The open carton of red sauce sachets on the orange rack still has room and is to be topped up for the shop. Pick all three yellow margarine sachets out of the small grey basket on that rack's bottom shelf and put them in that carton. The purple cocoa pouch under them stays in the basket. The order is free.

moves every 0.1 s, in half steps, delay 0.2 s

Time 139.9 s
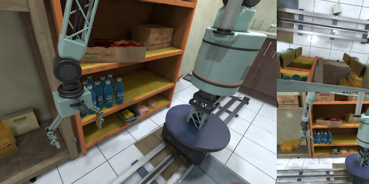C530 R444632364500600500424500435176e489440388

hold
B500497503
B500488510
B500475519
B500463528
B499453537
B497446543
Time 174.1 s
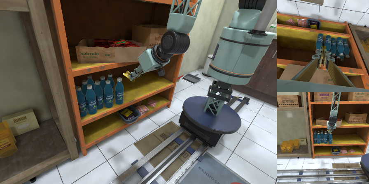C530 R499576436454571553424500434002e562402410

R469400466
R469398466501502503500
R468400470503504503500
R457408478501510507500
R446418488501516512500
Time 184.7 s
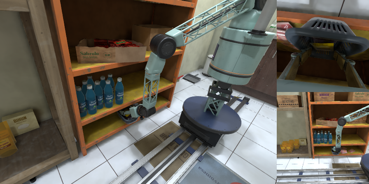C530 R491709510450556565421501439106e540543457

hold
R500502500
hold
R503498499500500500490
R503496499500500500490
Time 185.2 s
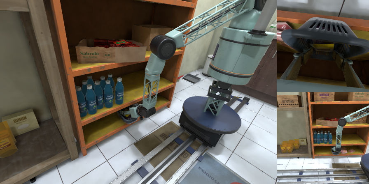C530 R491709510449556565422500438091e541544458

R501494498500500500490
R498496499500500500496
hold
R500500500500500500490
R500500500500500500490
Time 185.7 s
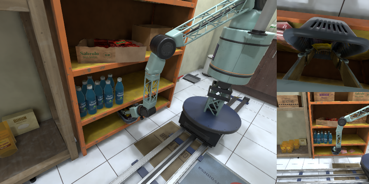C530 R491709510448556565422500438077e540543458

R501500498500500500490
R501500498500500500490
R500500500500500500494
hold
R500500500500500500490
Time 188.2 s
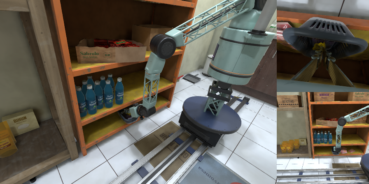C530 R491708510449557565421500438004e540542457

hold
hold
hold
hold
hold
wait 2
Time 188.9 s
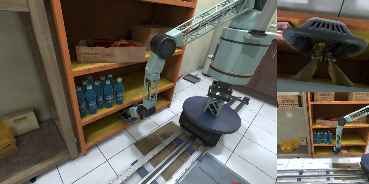C530 R491708510449557565421500438004e540542457

hold
hold
hold
hold
hold
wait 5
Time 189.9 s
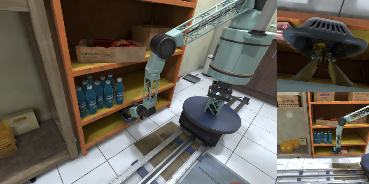C530 R491708510449557565421500438004e540542457

hold
hold
hold
hold
hold
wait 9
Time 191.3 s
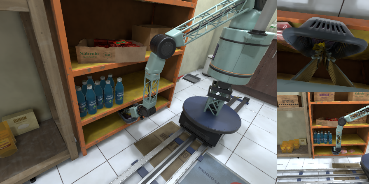C530 R491708510449557565421500438004e540542457

hold
hold
hold
hold
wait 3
R499500502
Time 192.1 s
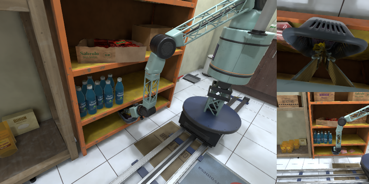C530 R491708510449557565421500438003e540542457

hold
R499500502
R499498502
hold
R499498502
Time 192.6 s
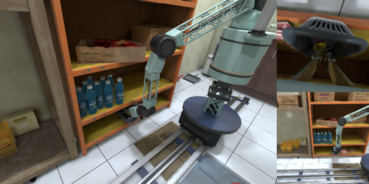C530 R491708510449557565422500438003e540542458

R499496502
R500492500502500501500
R502488496504500502500
R504484495506500505500
R503478497506500505500
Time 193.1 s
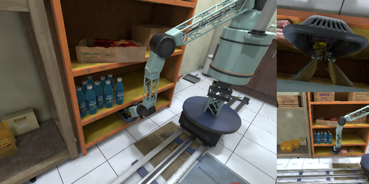C530 R491706510448555565422500438004e540541457

R503474497505500504500
R502466495
R505460494
R505458494
R504468495
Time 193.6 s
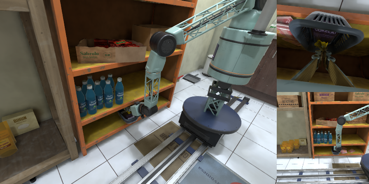C530 R492697509446553566422499437004e538536453

hold
hold
hold
hold
hold
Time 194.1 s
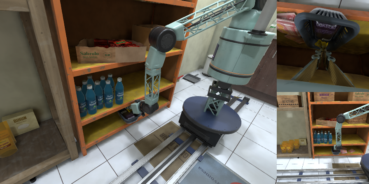C530 R493695508447552567422500438003e537532452

R523488473495500496500
R547478445491498491500
R558472430489498491500
R558476432490498489500
R558474432490500489500
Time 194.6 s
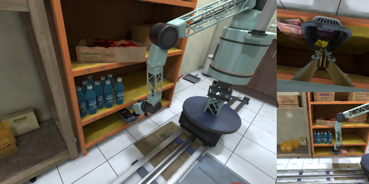C530 R502690498448559562423499436004e537524443

R557472434490500489500
R549462437490500489500
R541452440492500490500
R528434444493502492500
R519422449494502493500
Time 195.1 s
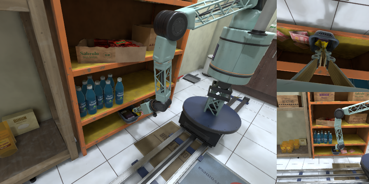C530 R514682482451567556424499434004e540508427

R507408455
R499402458500502496500
R490398460
R483396459
R480396462
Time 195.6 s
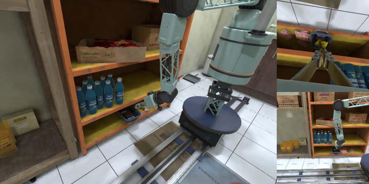C530 R516658470453571553425499434004e541482416

R475396464
R471398467
R469398466
R470398464
R470398464
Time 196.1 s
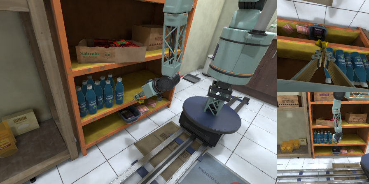C530 R508629460454571553424500435003e544454412

R471398467
R471398467
R471400467
R469400466
R469400466
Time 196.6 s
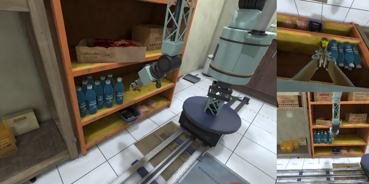C530 R501602451454571553424500435003e549427412

R470398464
R470400464
R472400465
R471400467
R471398467
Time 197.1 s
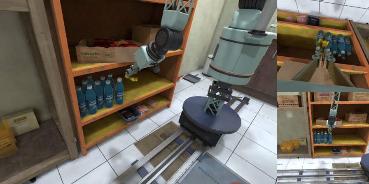C530 R493575441454571554424500435003e557403415

R469400466
R469402466
R467404472503502503500
R461408475506504507500
R450416484509508515500
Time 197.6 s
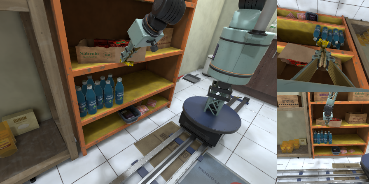C530 R485548433454570554423500436003e566385419

R442426493512512521500
R433440507513514524500
R431454521513512524500
R427474539511508518500
R427490554508504512500
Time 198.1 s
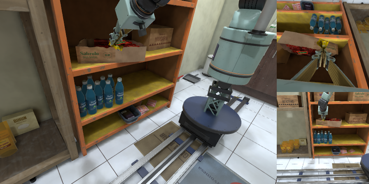C530 R469531434451558565417493444003e566385419

R424502569506500507500
R427508572
R426512574
R426510574
R428512575
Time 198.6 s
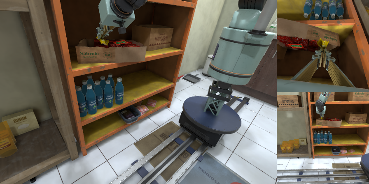C530 R449532452451554568416492446003e555392430

R431518569
R443534557496496500500
R456552544492496498500
R467566533489498495500
R470574526490498493500
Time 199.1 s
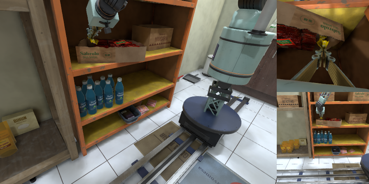C530 R434540467451558566417492446003e544399442

R477566522491498496500
R480558519493498497500
R484548517
R485540513496498498520
R492524507
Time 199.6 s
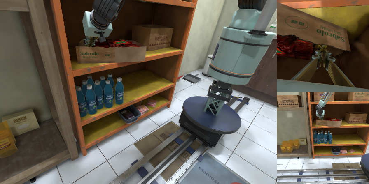C530 R429554472454563563416492446003e537410447

hold
R501500498499498502500
hold
hold
hold
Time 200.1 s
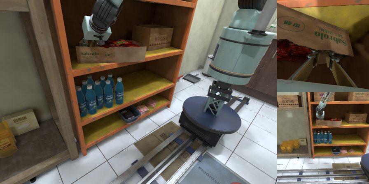C530 R428557473453564562417492446026e536411448

hold
hold
hold
hold
R508480493
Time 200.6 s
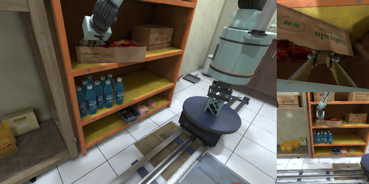C530 R428557473453564561417492445026e536411448

R517456486
R526432477505500504500
R530424472510500507534
R536420464514502508500
R542420457514502508500
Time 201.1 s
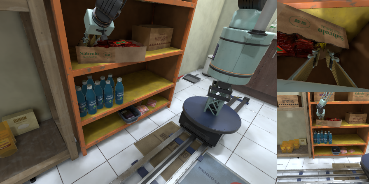C530 R433545468451560563418491444026e542402444

R549436446
R559452434505502502500
R565460424
R566466423
R559468428
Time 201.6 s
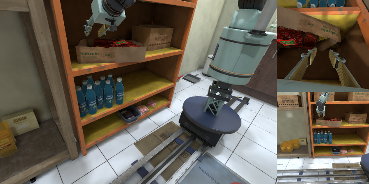C530 R448528451447554566418490443060e554390433

R551474437
R535482457
R522490475501504498500
R509498489
R504500495
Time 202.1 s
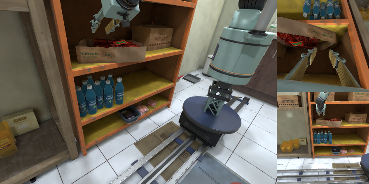C530 R459523439448554567418490444060e563385424

hold
hold
hold
hold
hold
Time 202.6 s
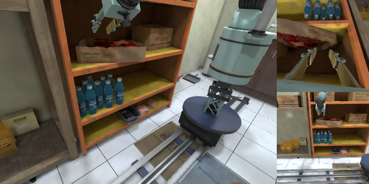C530 R459523439449554567417491445060e563385424

hold
hold
hold
hold
hold
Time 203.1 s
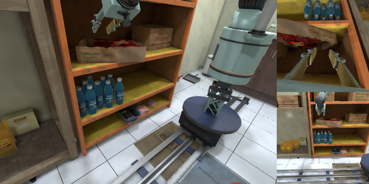C530 R459523439449554567417491445060e563385424

done
